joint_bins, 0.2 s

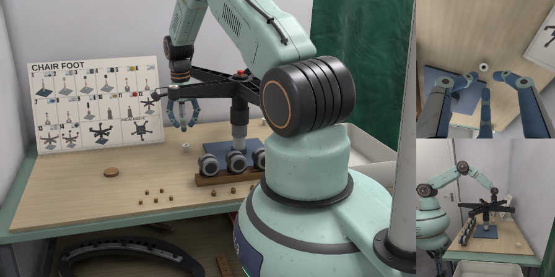R joints 79 53 78 4 48 19, 93 -599 110, -3 -1 -100, -20 -98 1, 32, tips 0 -24 146, 21 12 146, -21 12 147. Torso joints 310. Base. Camera 294 576 581, -21 -89 -40, -97 24 -2

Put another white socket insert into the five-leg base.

129 135 129 134 121 122 58 128 128 128 128 128 128 128 128 128 128 128 128 128
